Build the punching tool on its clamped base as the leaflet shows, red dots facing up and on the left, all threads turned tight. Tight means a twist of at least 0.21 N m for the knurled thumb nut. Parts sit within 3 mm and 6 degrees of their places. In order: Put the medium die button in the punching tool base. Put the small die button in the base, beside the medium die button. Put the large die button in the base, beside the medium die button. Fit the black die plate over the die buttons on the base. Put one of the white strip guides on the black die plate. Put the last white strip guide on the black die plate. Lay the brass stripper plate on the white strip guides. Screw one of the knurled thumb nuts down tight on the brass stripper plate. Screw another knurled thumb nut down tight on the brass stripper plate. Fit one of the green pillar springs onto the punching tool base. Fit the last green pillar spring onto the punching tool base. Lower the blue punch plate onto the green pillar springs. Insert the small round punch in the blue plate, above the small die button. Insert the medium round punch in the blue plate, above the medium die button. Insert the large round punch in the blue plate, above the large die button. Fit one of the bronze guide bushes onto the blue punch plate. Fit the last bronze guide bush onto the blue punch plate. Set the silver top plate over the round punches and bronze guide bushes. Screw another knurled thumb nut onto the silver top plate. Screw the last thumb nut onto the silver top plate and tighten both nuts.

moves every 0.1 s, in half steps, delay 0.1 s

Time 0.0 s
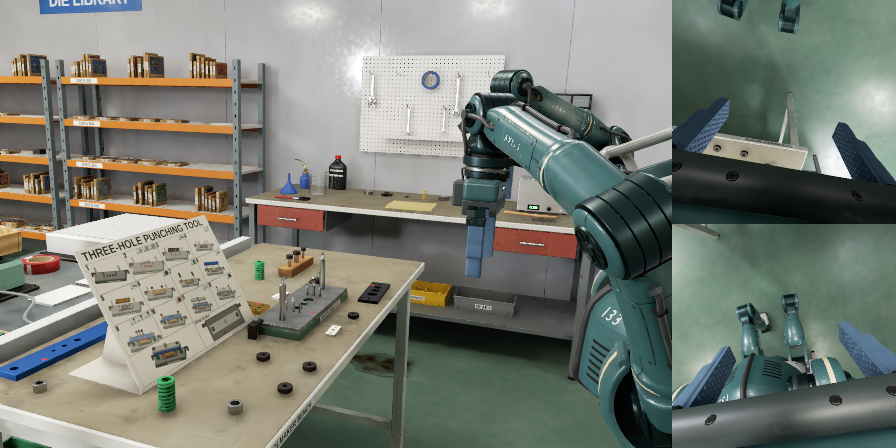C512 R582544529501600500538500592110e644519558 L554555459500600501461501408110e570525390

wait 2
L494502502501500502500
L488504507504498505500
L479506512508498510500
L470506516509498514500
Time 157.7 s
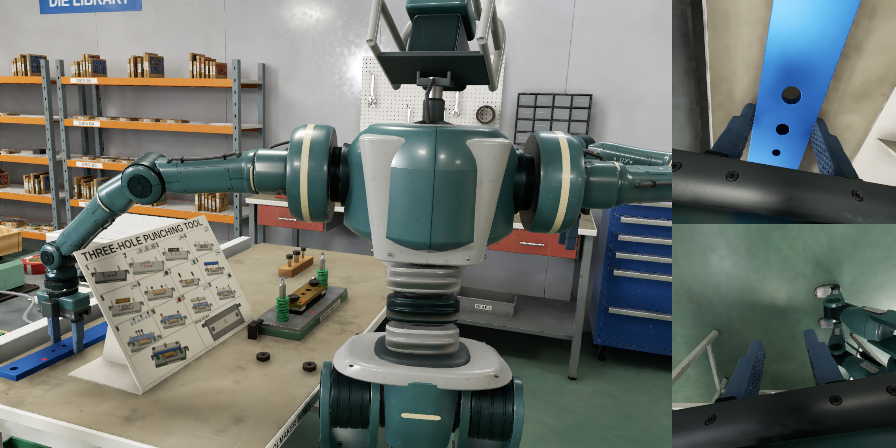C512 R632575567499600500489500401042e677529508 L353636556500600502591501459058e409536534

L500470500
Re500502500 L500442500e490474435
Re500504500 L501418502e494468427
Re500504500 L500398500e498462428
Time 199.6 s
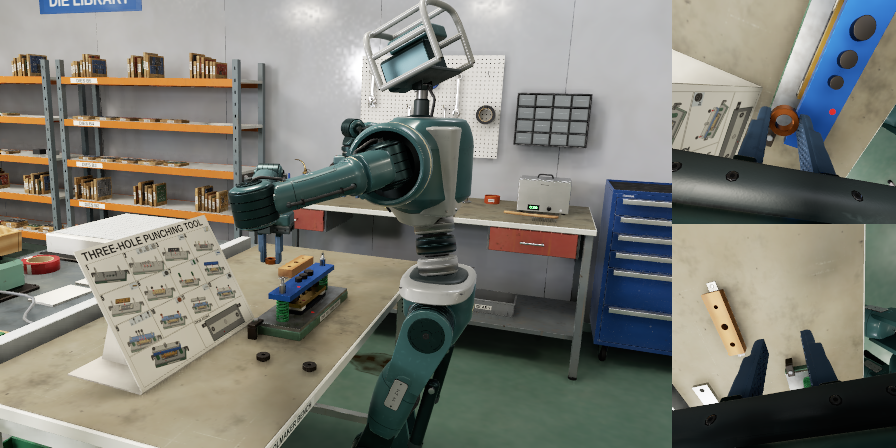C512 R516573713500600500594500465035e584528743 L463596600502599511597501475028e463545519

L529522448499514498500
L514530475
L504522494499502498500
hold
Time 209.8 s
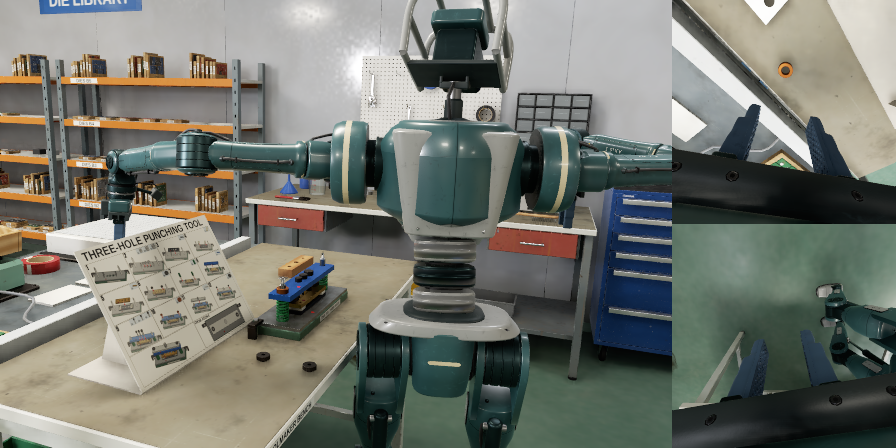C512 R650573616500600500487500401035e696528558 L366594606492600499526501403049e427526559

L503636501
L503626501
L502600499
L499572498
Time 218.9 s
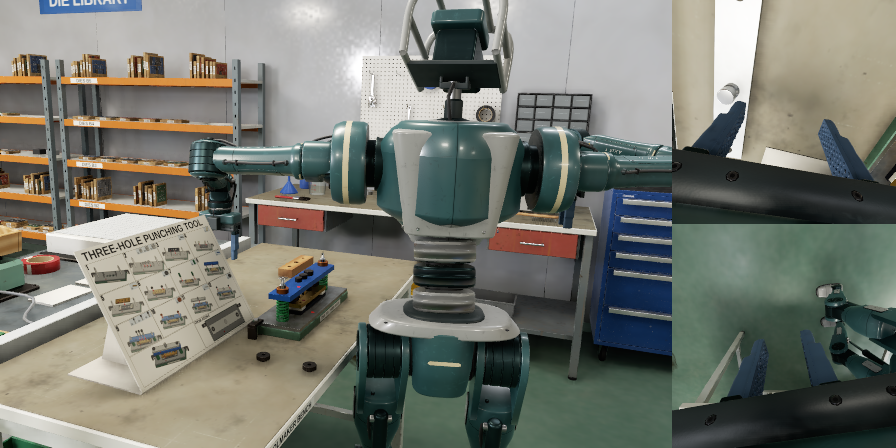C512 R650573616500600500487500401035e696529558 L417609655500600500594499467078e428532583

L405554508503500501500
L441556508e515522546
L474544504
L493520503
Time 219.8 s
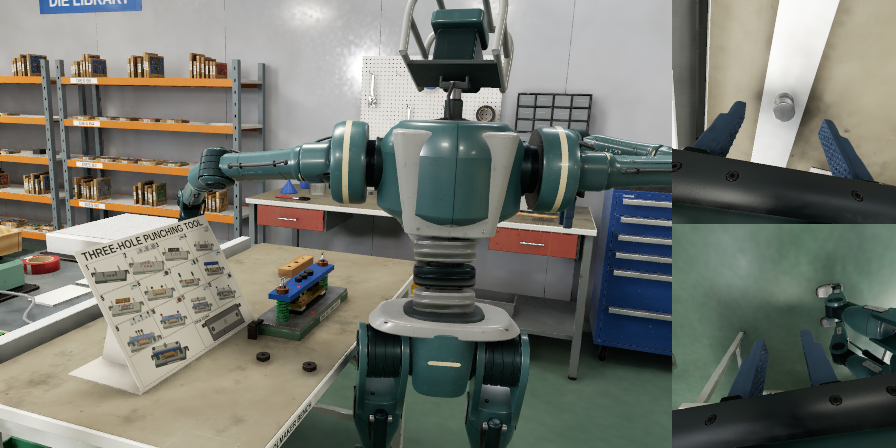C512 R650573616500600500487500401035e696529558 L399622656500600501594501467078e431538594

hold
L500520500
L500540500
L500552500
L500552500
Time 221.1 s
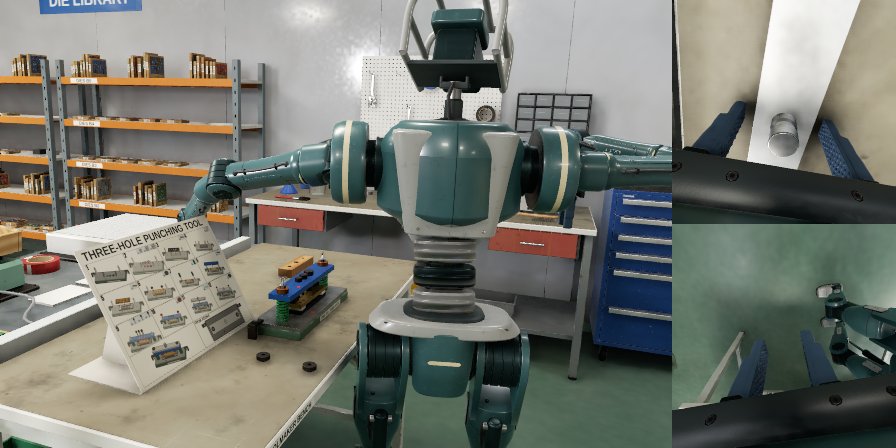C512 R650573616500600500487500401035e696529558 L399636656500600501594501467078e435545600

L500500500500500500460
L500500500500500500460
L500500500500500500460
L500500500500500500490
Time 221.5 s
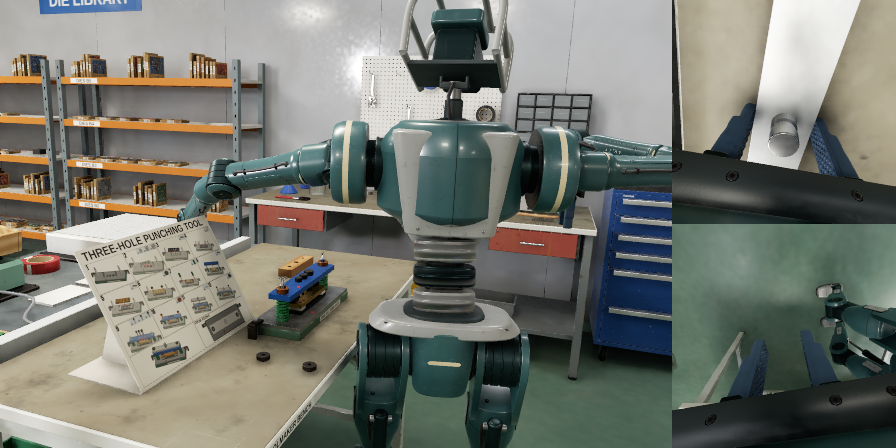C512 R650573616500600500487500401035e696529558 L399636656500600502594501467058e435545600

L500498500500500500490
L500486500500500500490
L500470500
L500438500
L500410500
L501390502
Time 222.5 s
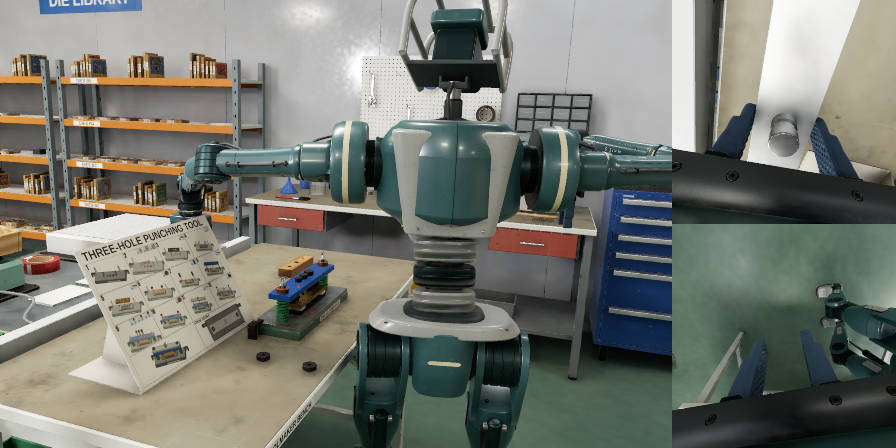C512 R650573617500600500487500401035e696529558 L399608656500600501594501467058e430534589

L501384502
L503388501
L511390500
L532406494500498500500
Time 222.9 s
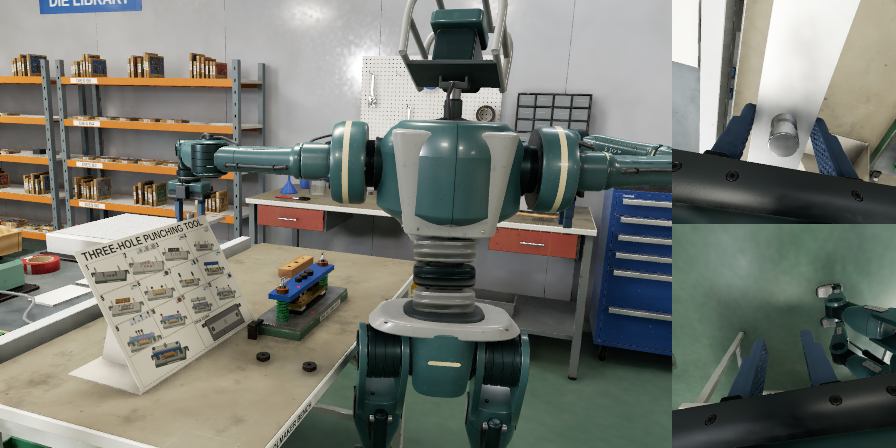C512 R650573617500600500487500401035e696529558 L399584656500600501594500467058e429530586

L558422489
L581444482
L599462479
L608476476
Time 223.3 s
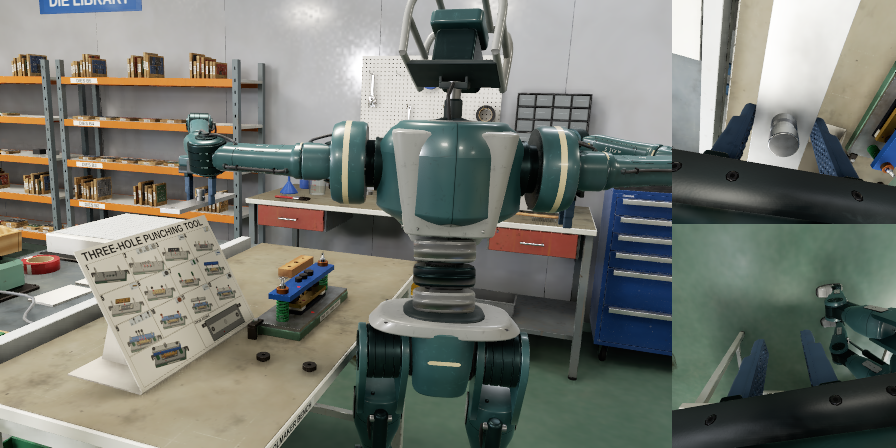C512 R650573617500600500487500401035e696529558 L410568654500600501595501468058e428529582

L612486474
L612494474e497504480
L613500476e496504489
L611504477e499502496
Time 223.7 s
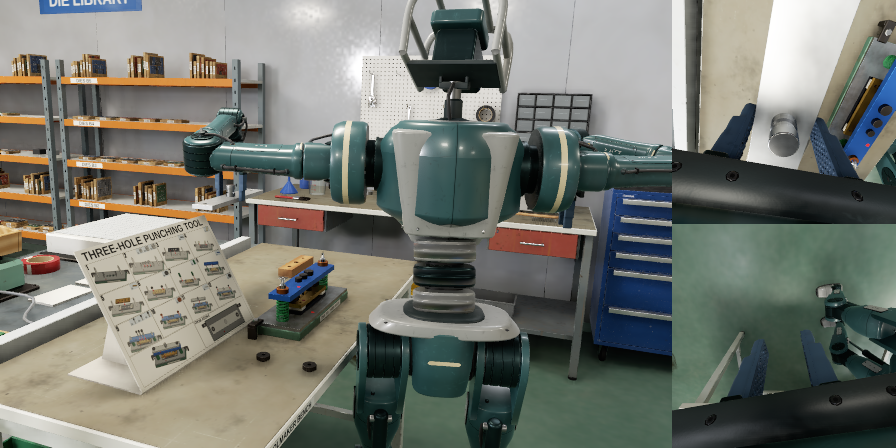C512 R650573617500600500487500401035e696529558 L432565649500600501595501468058e427528575

L613504476e498500505
L612506474e501502513
L613506476
L613506476
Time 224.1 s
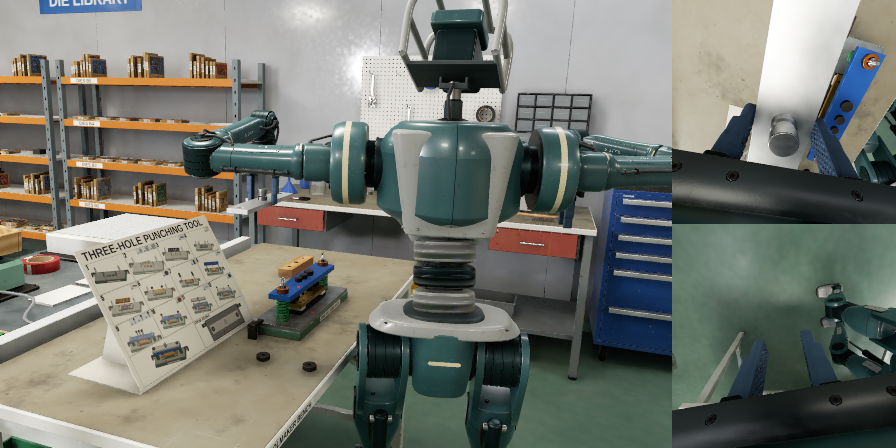C512 R650573617500600500487500401035e696529558 L455567644500600501595501468058e427529576

L613506476
L607506477
L595508479
L566512483
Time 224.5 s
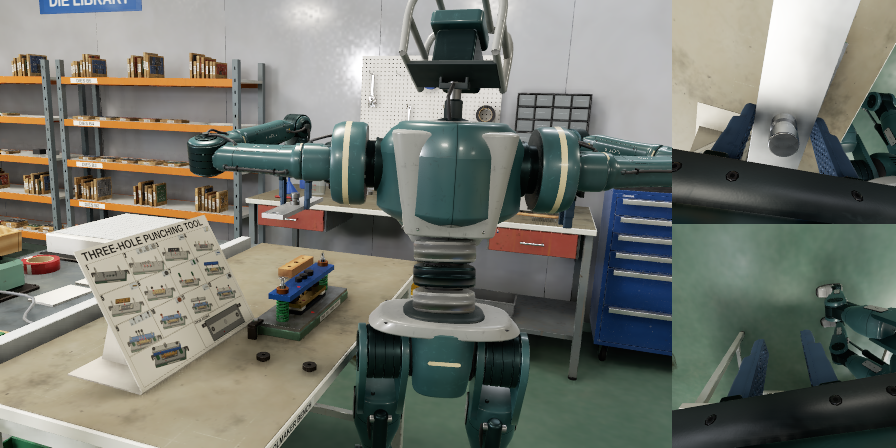C512 R650573617500600500487500401035e696529558 L477569639500600501595501468058e428529584

L539514489
L518510495
L506502500499500498500
L502496499
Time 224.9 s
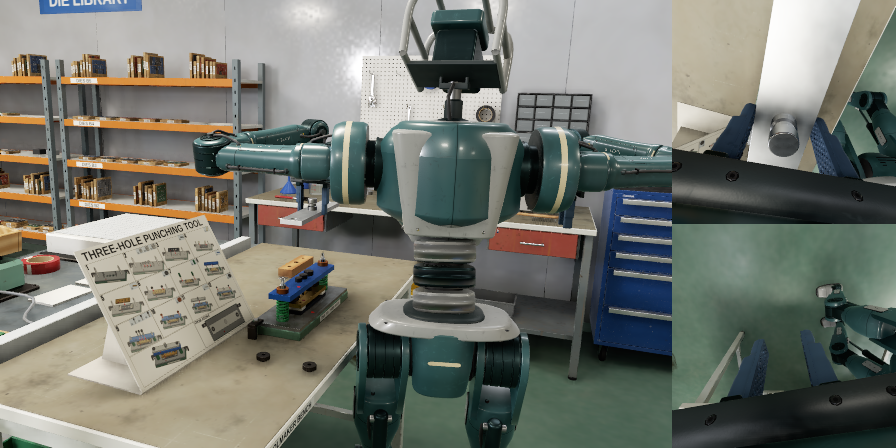C512 R650573617500600500487500401035e696529558 L487572637500600501595500468058e430530589

hold
hold
hold
B497500505
B490500517
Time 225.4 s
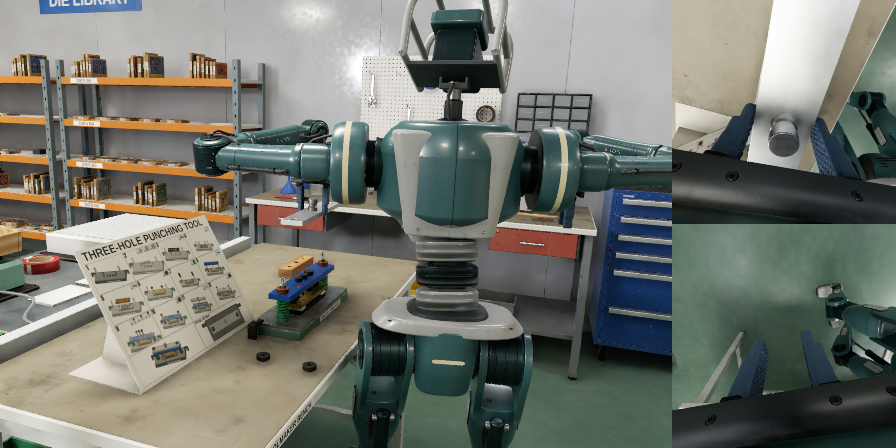C512 R650573617500600500488500401035e696529558 L487572637501600500595499468058e429530589

L499496498 B479501535
B468501551
B461501561
B459500565
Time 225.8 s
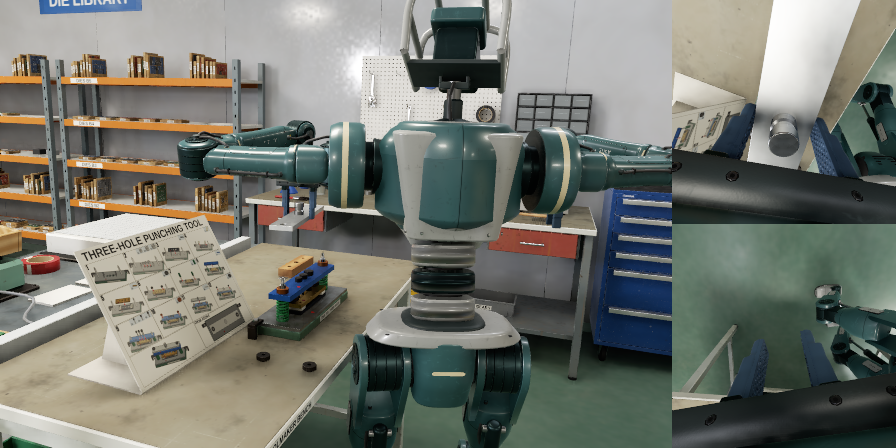C512 R641573617500600500499500400035e693529562 L476572619501600500598499479058e425530570

B460500564
B466500555
B475501541
B487501522
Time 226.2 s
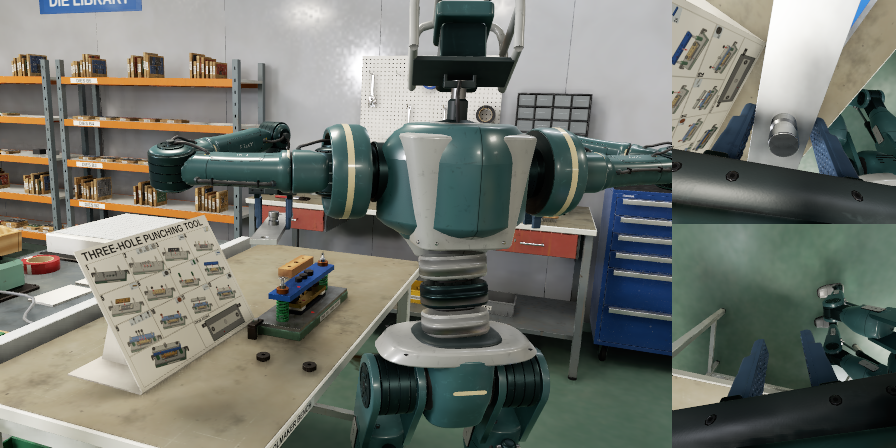C512 R627573614500600500516500401035e687529570 L464572587501600501600499496058e423530529

L502496506500500500500 B495502510
B496507514
B492515528
B485523543
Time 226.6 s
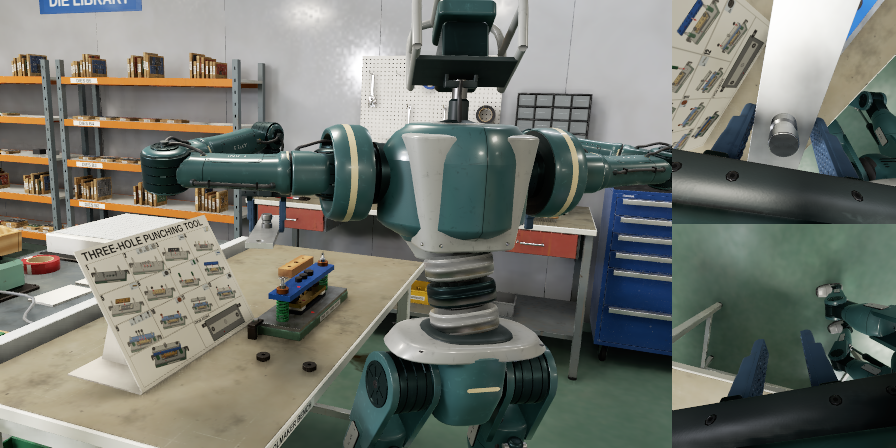C512 R621574614500600500521500402035e684529572 L461572580500600501600500501058e422530517

B481528553
L499496496 B479531559
B479531559
B480529554
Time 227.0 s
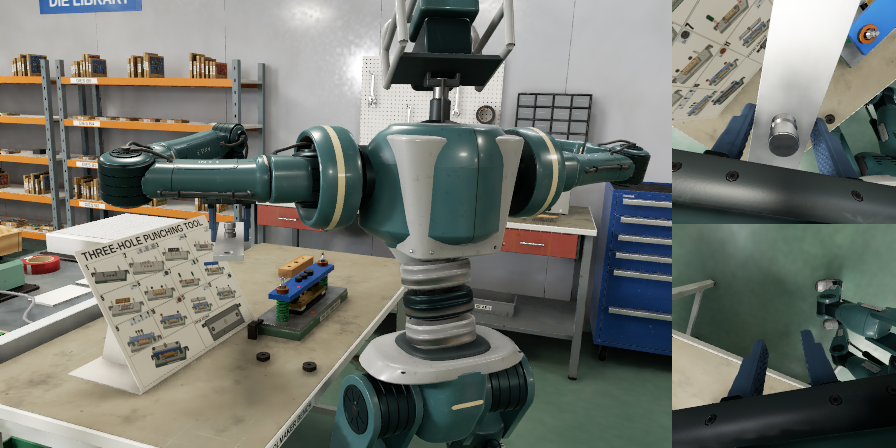C512 R596573612500600500536500407035e667529581 L442572553501600501599499517058e415530488

B484524545
B489517533
B494509517
hold
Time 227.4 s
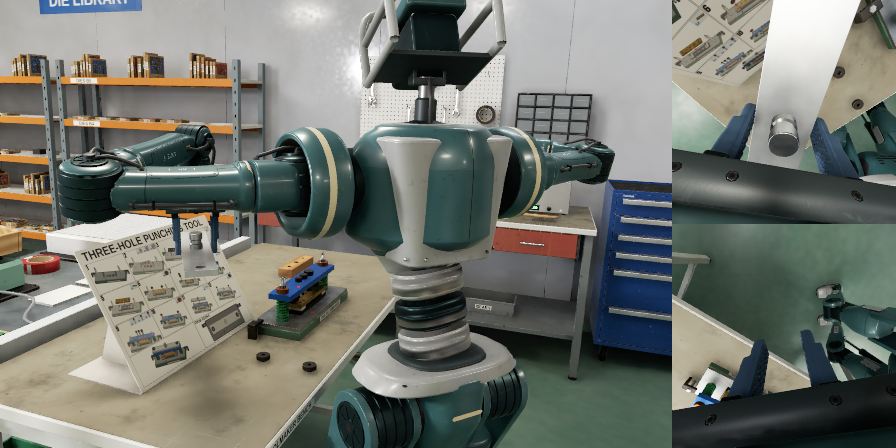C512 R577573607500600500547500412035e649529586 L432572530501600502596499528058e413530459

hold
hold
hold
hold
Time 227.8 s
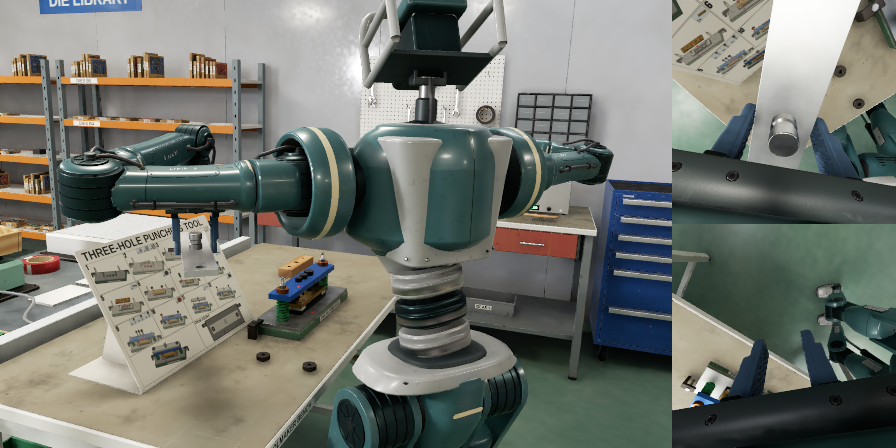C512 R577573608500600500547500412035e648529586 L432572530500600501596499528058e413530458

hold
hold
R484510487500494500512 L512500519500504500500
R465520470500490500500 L525506542500510500500
R442534456500482500500 L538512567500514500500
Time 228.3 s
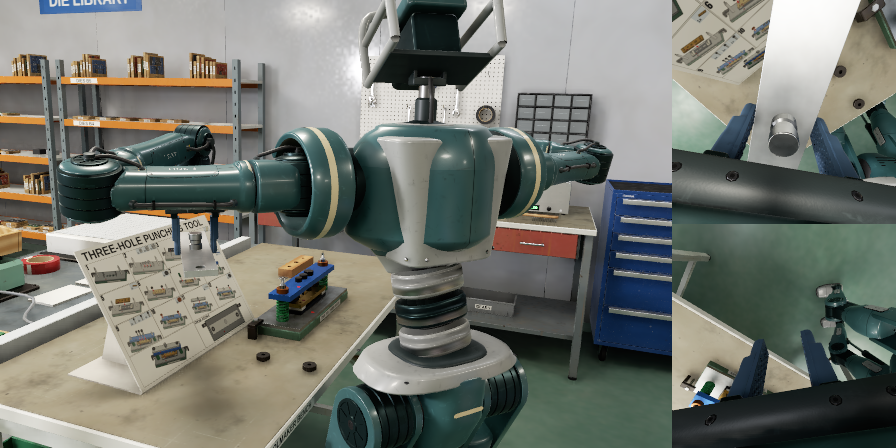C512 R576574607500600500548500412040e648529587 L433572531500600501596499528058e412530459

R426544445500478500500 L547514583500516500500
R414552437500474500500 L552514591500520500500
R410554434500472500500 L553516593502520499500
R410552432498472501500e391522574 L552516591502520499500
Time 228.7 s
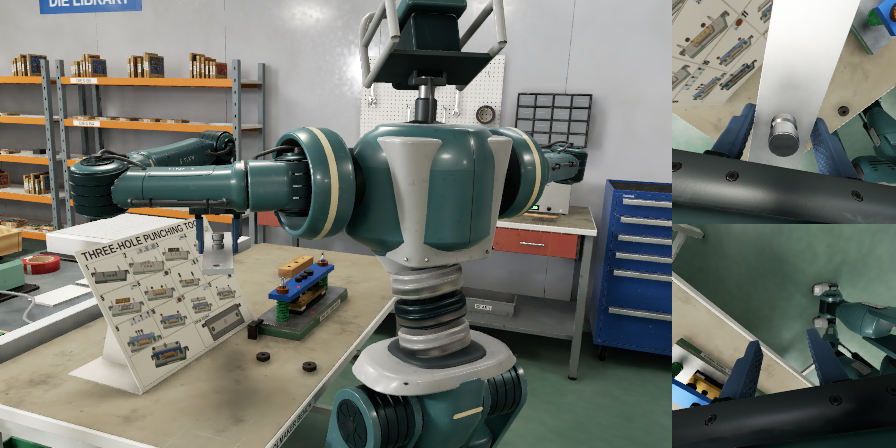C512 R562582596500600500561500421047e636531598 L442576547500600500599499516058e408533481

R410550427499474503500 L551516590502520499500e517508611
R413550424501474502500 L554516591502520499500e524506608
R415552423500472500500 L555516593502518499500e528506601
R416554425500472500500 L552516591502518499500e538508601
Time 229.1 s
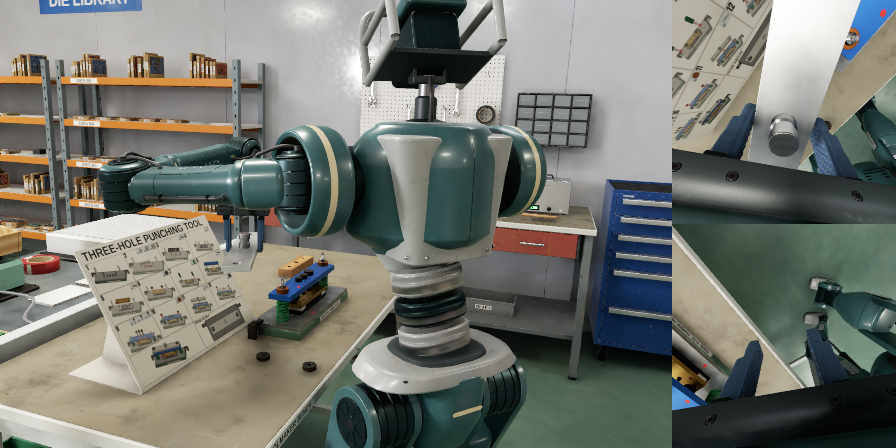C512 R543593581500600500575500434047e611537612 L453580567501600500600499502058e411535504

R416552425498474501500 L550512592502520499500e542506593
R414552426499474503500 L553512593503520501500
R415554428501472502500 L552516591503520501500
R413552428501472502500 L553514593502520499500
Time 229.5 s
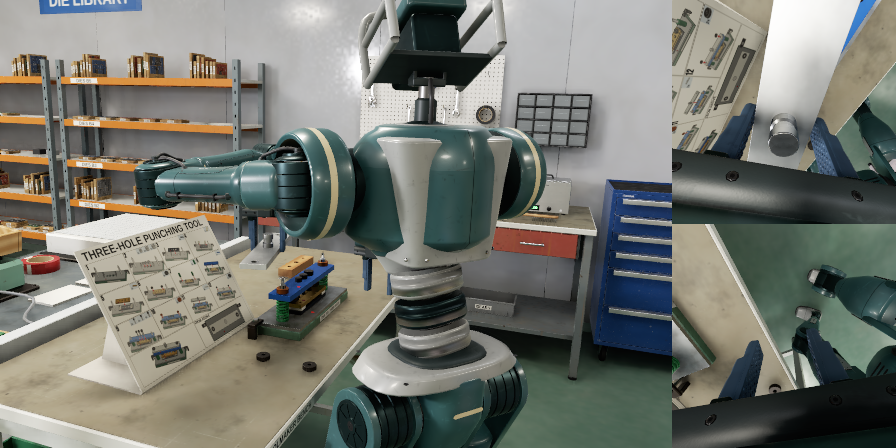C512 R525604565501600500587499450047e581547615 L464584586501600500599499488058e420537525

R410552427500474500500 L550516592502520499500
R411552429498474501500 L551520590502520499500
R411552429499472503500 L551526588502518499500
R417550433501474502500 L543536578502516499500
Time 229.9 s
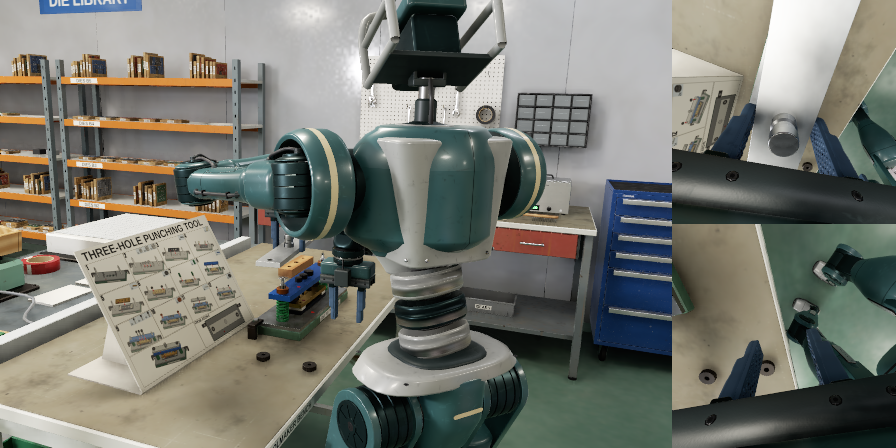C512 R507616550501600500595499468047e556556606 L475589605502600500596499473058e434539542

R423550439501476502500 L535542564503514501500
R444548455500482500500 L519538540
R465542475500490500500 L507528519
R484526491501496502500 L500514504
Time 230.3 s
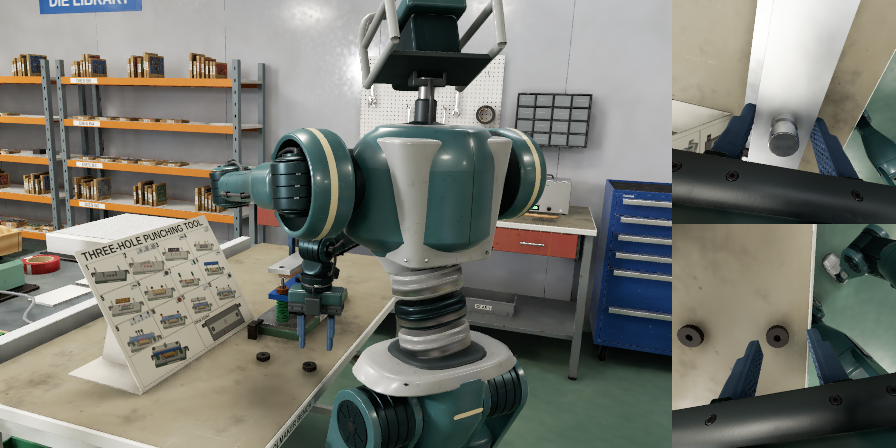C512 R492626537501600500599499485047e539561593 L482598618501600500593499464058e448542551

L498502501500502500500
hold
hold
hold
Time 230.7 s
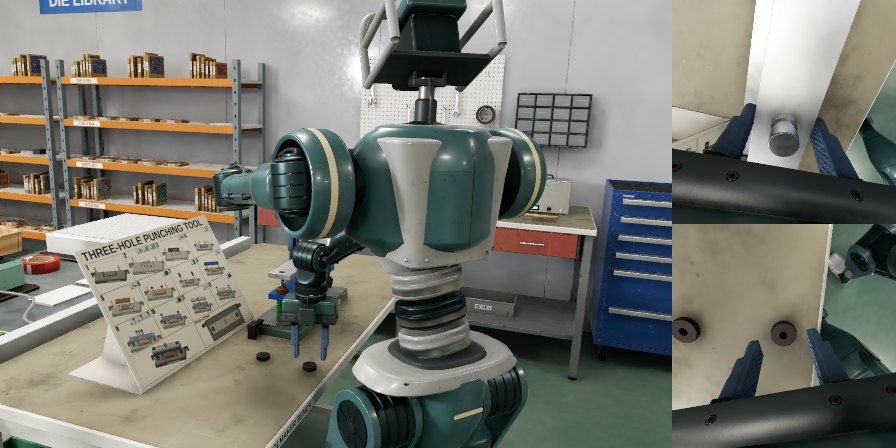C512 R489629536500600500599500486047e538562591 L482601619501600500593499464058e448543551

hold
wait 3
R501516502500498500500 L499496498499498498500
R501532502 L501498497
R500534500 L501506497499498498500
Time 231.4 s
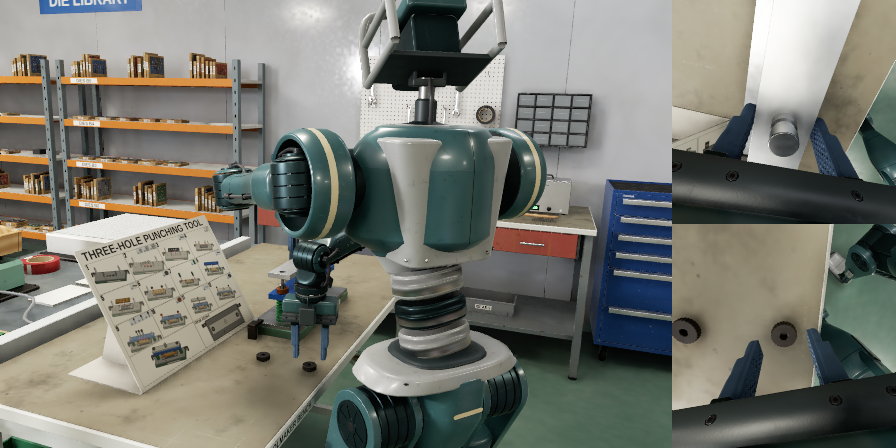C512 R489630536500600500599500487047e538563591 L482600619502600500593499464058e448543551

R499524498 L501514497
R501514497 L499520498
L500520500
L500518500
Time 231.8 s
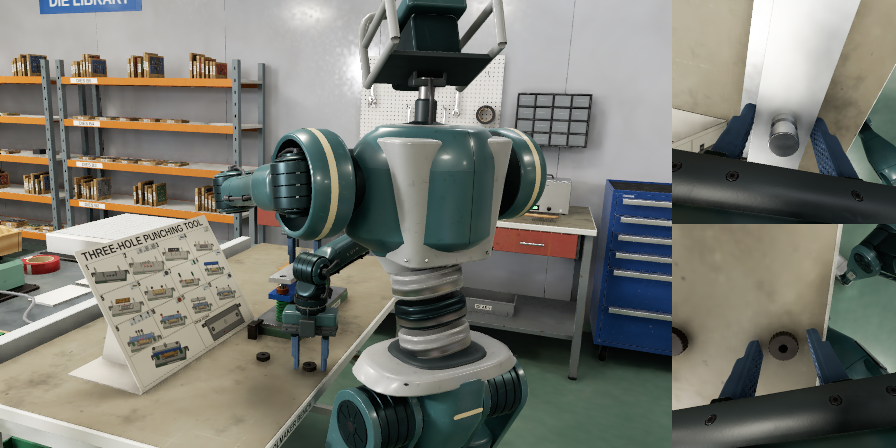C512 R490636536500600500599500487047e539565590 L482604619502600500594498465058e448545551

L500514500
hold
hold
L500498500
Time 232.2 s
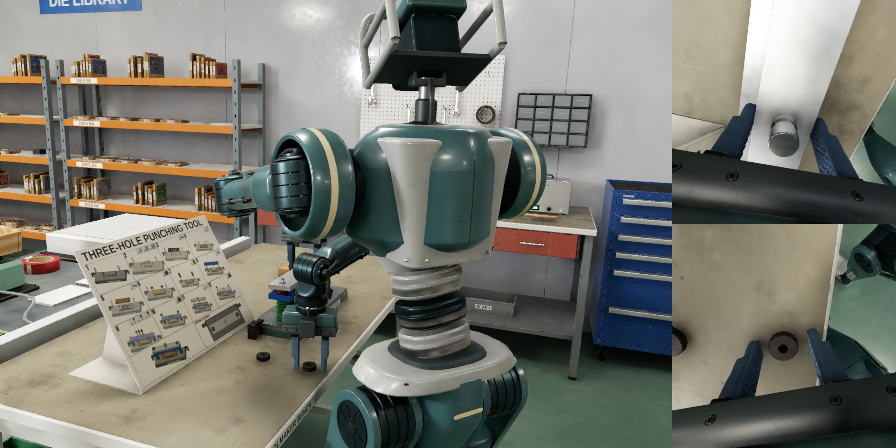C512 R490636536500600500599500487047e539565590 L482607619502600500593498465058e449546551

hold
R500500500500498500460 L500502500500500500510
R500500500500498500460
R500500500500500500460
R500500500500500500462
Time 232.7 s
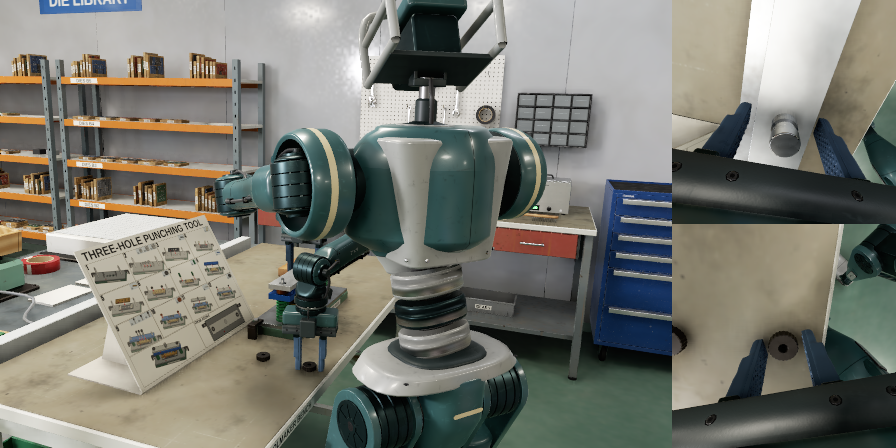C512 R490636536500600500599500488033e539565590 L482607619502600500593498464068e449546551

hold
R500500500
L501496497
L499478498
L497456497
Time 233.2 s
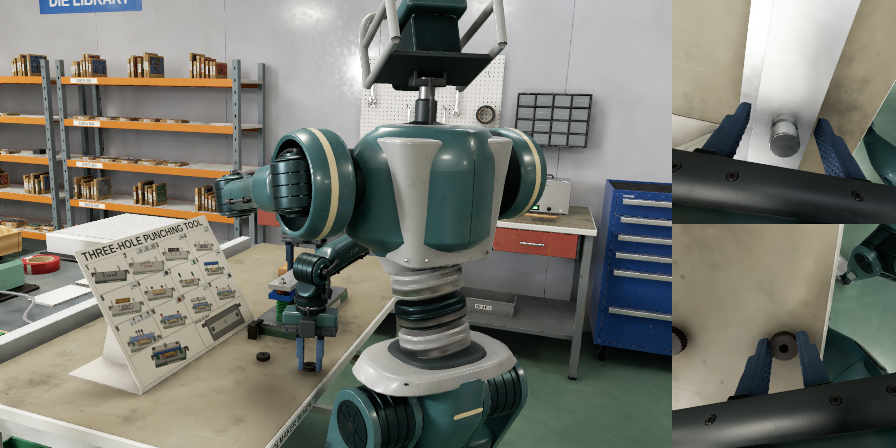C512 R490636536500600500599500488027e539565590 L482607619502600500593498465068e449546551

L488442479
L475440456
L458446428
R500498500 L446452409500498500500
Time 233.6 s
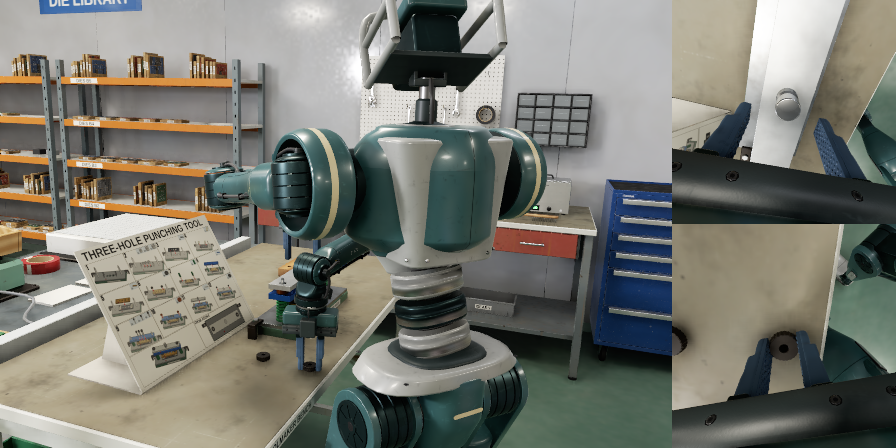C512 R490636536500600500599500488027e539565590 L480597614502600500593498464068e442542548

R500490500 L439460397
R499478503 L439468391
R499460513500498500500 L438472389
R502444527499494498500 L436472389498500501500
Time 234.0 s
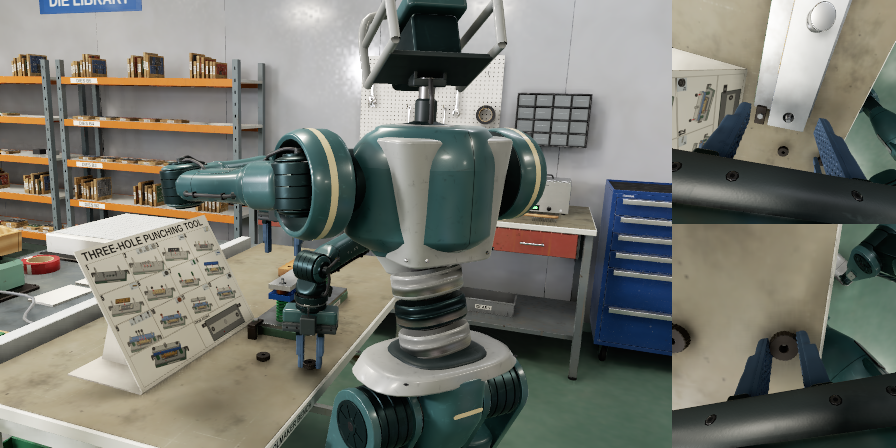C512 R489634536500600500599500488027e539564591 L468588594502600501594499465068e424539532

R503434552499490498500 L436474389
R504434573500486500500 L437474391
R504438588500482500500 L439474391
R504444595500480500500 L439474391
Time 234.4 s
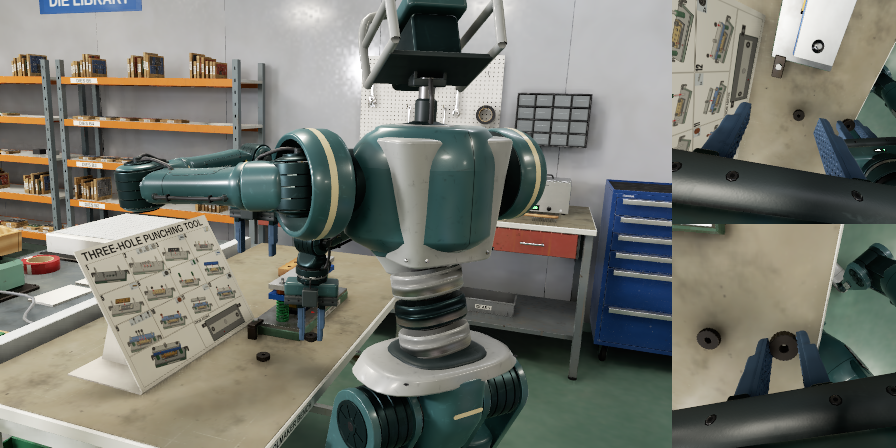C512 R490621546500600499600500495027e543555599 L455582571501600502594499465068e412536509

R504450599500480500500 L437474391498500501500
R504454601502480499500 L437472391
R505458603502478499500 L440474394
R505460603500478500500 L443476402
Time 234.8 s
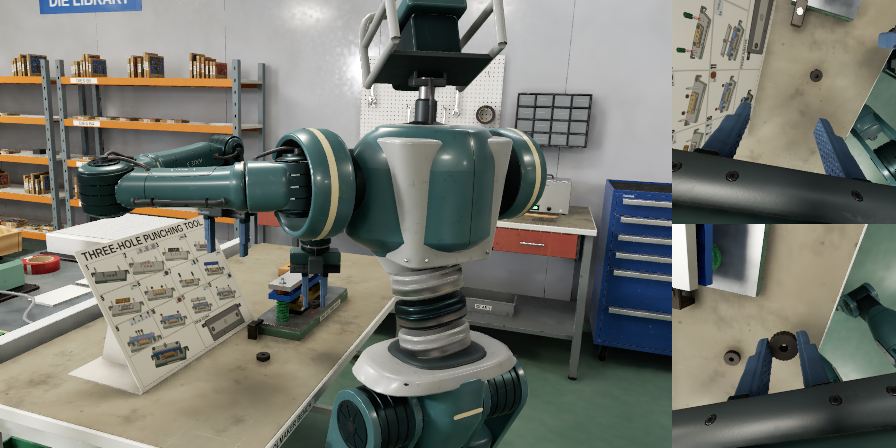C512 R491610566500600500600500510027e553546608 L442577548501600502594500465068e408533481

R505464603500478500500 L455482421
R505464607500478500500 L467486442
R505466607502478499500 L482492470
R506464607502478499500
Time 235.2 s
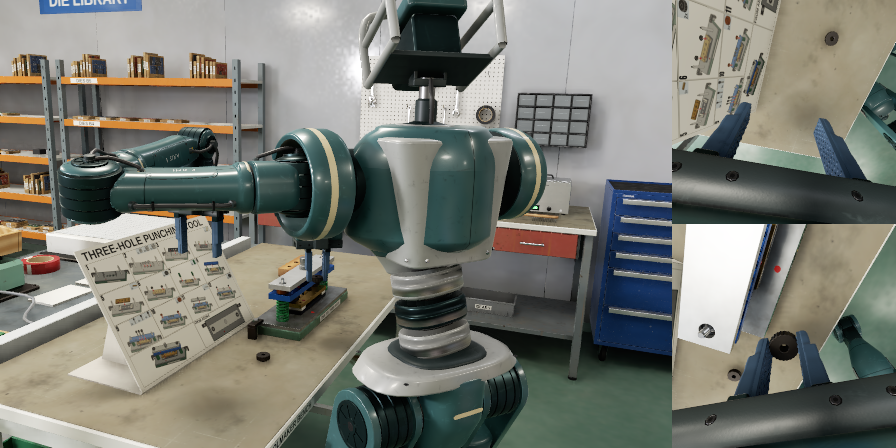C512 R492602588500600499597501526027e562539613 L433573531501600502594500465068e412530459

R506466605500478500500
R504468606500478500500
R504470606500478500500
R505472607502478499500
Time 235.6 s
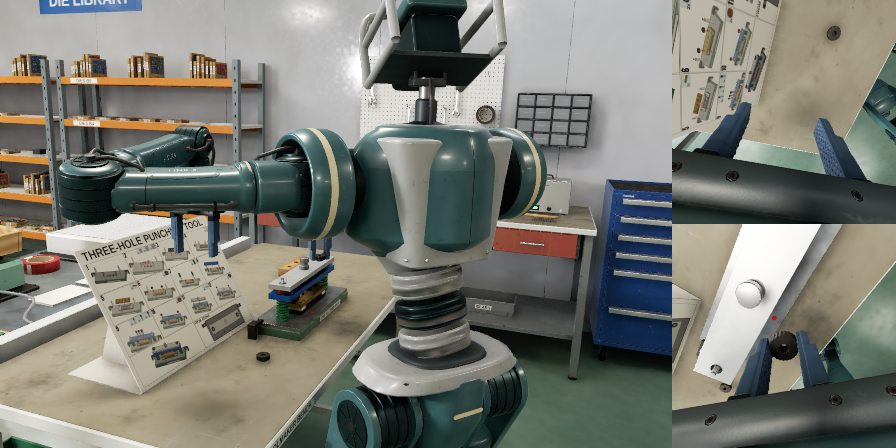C512 R492595610500600499591501541027e567535614 L432572530501600501594500465068e412530458

R506480607502478499500
R505488607502476499500
R504502601500478500500
R504516590500480500500
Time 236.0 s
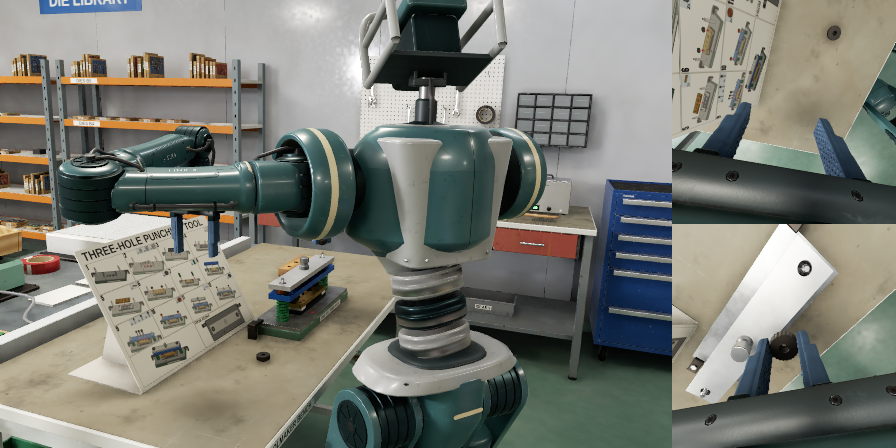C512 R493591633500600499584500555027e566533614 L432572530501600501594500465068e412530458

R503534565503486501500
R500544540503492501500
R500542517502496499500
R500532504
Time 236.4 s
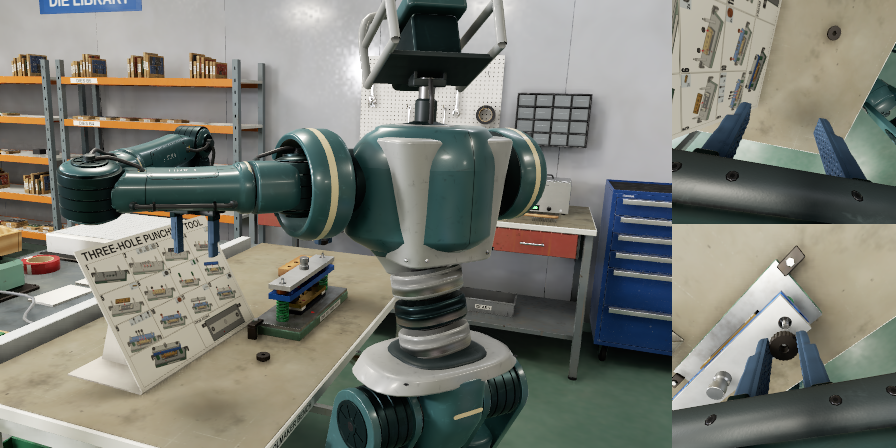C512 R494596648499600499578501563027e560536612 L432572530501600501594500465068e412530458

R498516501
R500506500
hold
hold
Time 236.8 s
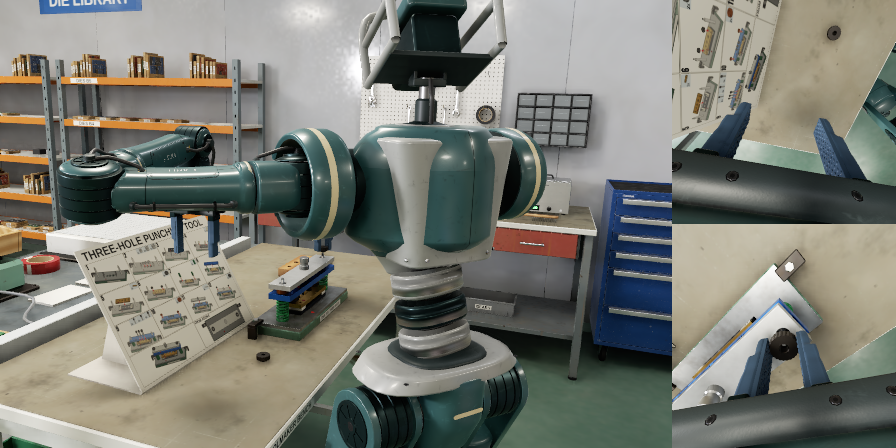C512 R494601648500600500577500564027e559538611 L432572530501600501594500465068e412530458

L510518505500490500480
L521538511500478500500
L535558519500464500500
L543572524500454500500
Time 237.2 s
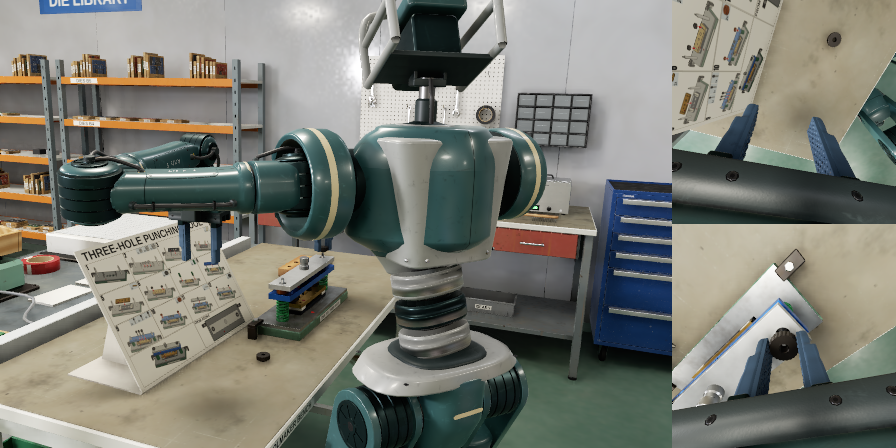C512 R494601648500600500577500564027e559538611 L435578532501600501597499475049e412531460

L551584528500448500500e488522552
L552590529501444502500e489526560
L552590529501444502500e491532566
L554590529500444500500
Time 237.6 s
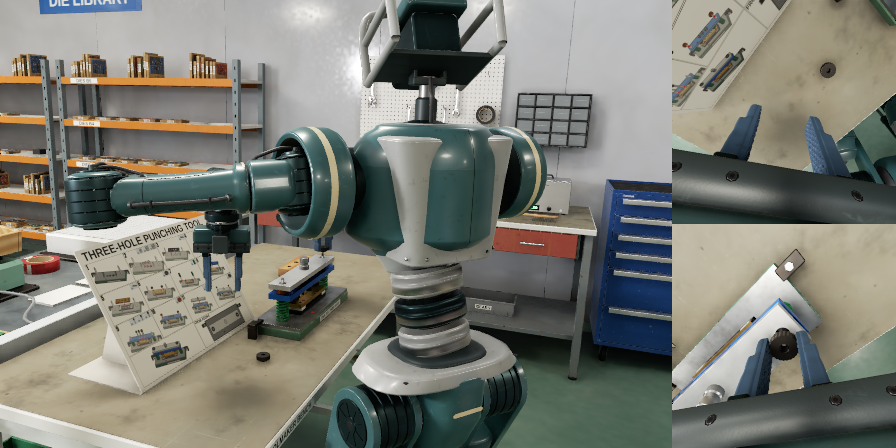C512 R494601648500600500577500564027e559537611 L445596538500600500599500514048e409535470

R500500500 L554588529502444499500
L554590529502444499500
L551588528500446500500
L544584526500450500500
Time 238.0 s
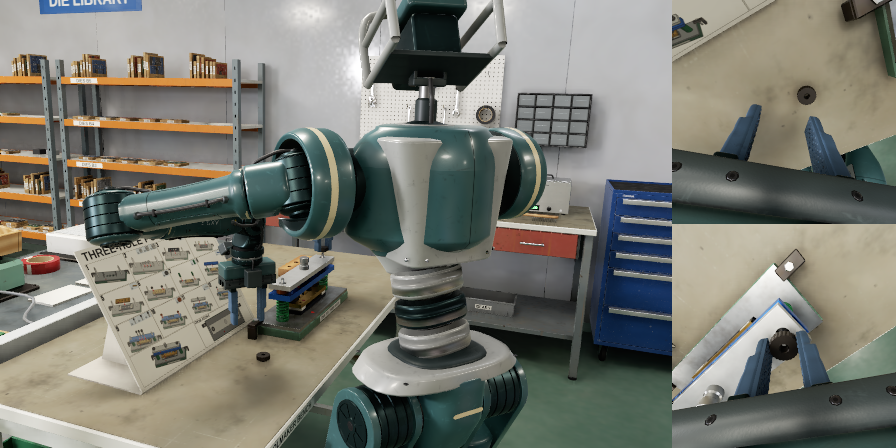C512 R494601648500600500577500564027e559538611 L457615544500600500586500551048e409546484

L535572519502462499500
L523556510502476499500
L510530505
L503510501500496500500
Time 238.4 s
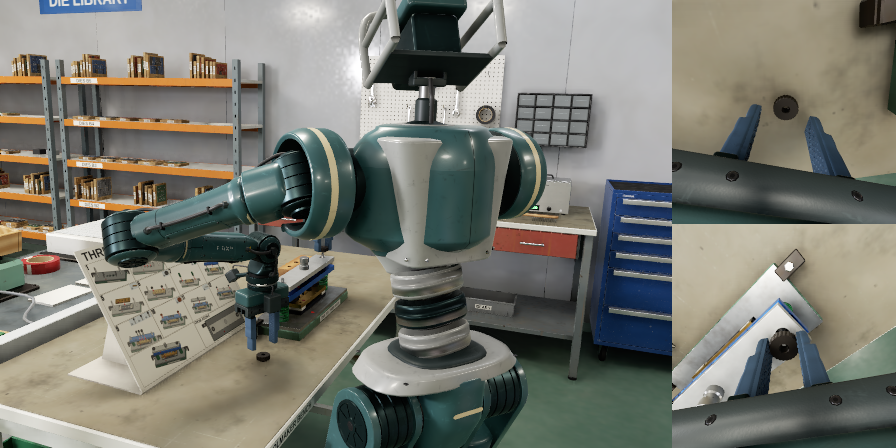C512 R494601648500600500577500564027e559538611 L463629547501600500571499570048e413556493

hold
hold
L499516503500502500500
L499530503
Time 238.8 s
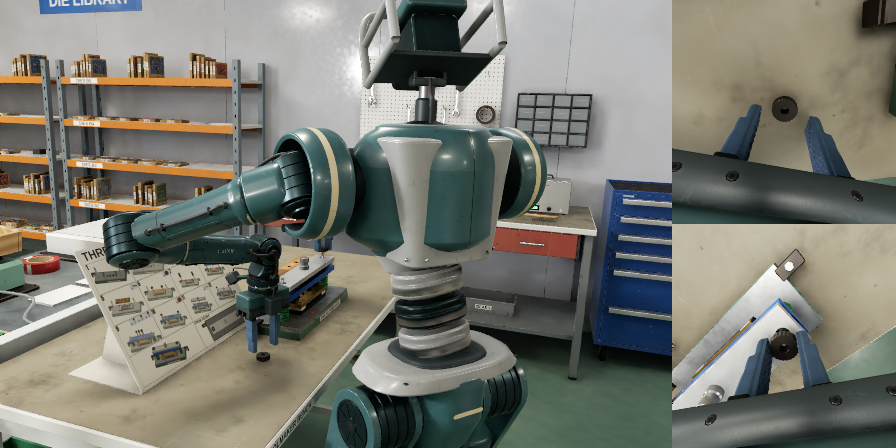C512 R494601648500600500577500564027e559538611 L463629548501600500570499571048e413557493

L501532502500502500500
L500524500
L500514500
hold
